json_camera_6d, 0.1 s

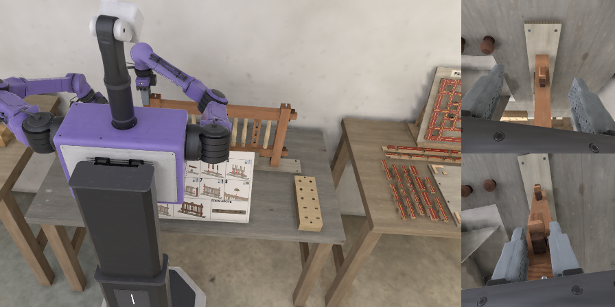R -347 -225 1548, -6 72 69, 4 -69 72, 28. L -525 -144 1622, 46 66 60, 21 -73 65, 78. Base. Camera 1276, 7 -72 -69
{"right": {"position": [-0.347, -0.225, 1.548], "rotation": [-0.997, -0.072, -0.017, 0.038, -0.692, 0.721], "gripper": 0.028}, "left": {"position": [-0.525, -0.144, 1.622], "rotation": [-0.866, 0.173, 0.469, 0.206, -0.731, 0.651], "gripper": 0.078}, "base": [0.000, 0.000, 0.000]}

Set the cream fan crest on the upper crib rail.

{"right": {"position": [-0.344, -0.242, 1.528], "rotation": [-0.997, -0.072, -0.017, 0.038, -0.692, 0.721], "gripper": 0.028}, "left": {"position": [-0.572, -0.132, 1.669], "rotation": [-0.866, -0.170, 0.470, 0.442, -0.700, 0.560], "gripper": 0.078}, "base": [0.000, 0.000, 0.000]}
